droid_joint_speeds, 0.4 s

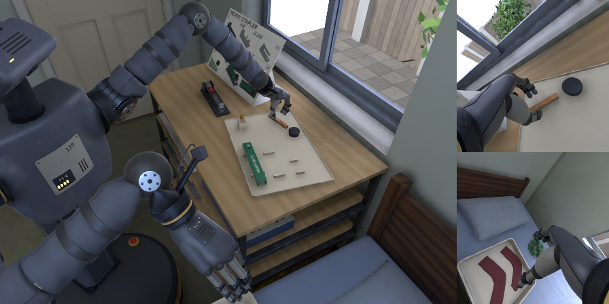R joints 98 18 -68 84 61 -98 59, 610 -38 310, 0 0 -100, 100 0 0, 96, tips 15 -12 123, 21 106 124, 4 106 125, -13 107 122, -28 104 102. L joints -28 127 -41 87 79 -15 100, 360 739 50, 0 0 -100, -35 -94 0, 35, tips 15 -22 125, 24 -72 125, 6 -72 125, -10 -40 66, -22 -39 60. Torso joints 603. Base. Camera 806 -273 880, -41 60 -69, 84 54 -3

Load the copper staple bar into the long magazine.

[0.00, 0.00, 0.00, 0.00, 0.00, 0.00, 0.00, 0.00, 0.000, 0.000, 0.000, 0.000, 0.000, 0.000, 0.000, 0.000, 0.000, 0.000, 0.000, 0.000, 0.000, 0.000, 0.000, -0.04, -0.14, 0.10, -0.04, -0.29, -0.08, 0.20, 0.78, 0.000, -0.009, 0.000, 0.001, 0.013, 0.000, 0.000, 0.013, 0.000, 0.000, 0.000, 0.000, 0.000, 0.000, 0.000, 0.002, 0.000, 0.000, 0.000]
